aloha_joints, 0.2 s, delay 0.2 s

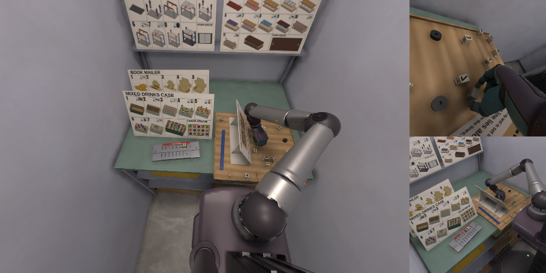R joints 40 81 53 79 103 -93 -8, 499 -155 39, -1 0 -100, -76 -65 0, 19, tips 15 23 124, 15 71 126, 7 43 74, -10 40 66, -22 39 60. Torso joints 820. Base. Head 3 57. Camera 13 156 842, 54 3 -84, 5 -100 0
[0.697, 1.417, 0.933, 1.387, 1.794, -1.630, -0.134, 0.20, 0.015, 0.023, 0.124, 0.015, 0.071, 0.126, 0.007, 0.043, 0.074, -0.010, 0.040, 0.066, -0.022, 0.039, 0.060, 0.820, 0.000, 0.000, 0.000, 0.048, 1.001]

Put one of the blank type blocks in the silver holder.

[0.694, 1.427, 0.927, 1.383, 1.790, -1.620, -0.128, 0.17, 0.015, 0.028, 0.124, 0.015, 0.068, 0.126, 0.007, 0.043, 0.074, -0.010, 0.040, 0.066, -0.021, 0.039, 0.060, 0.820, 0.000, 0.000, 0.000, 0.048, 1.001]
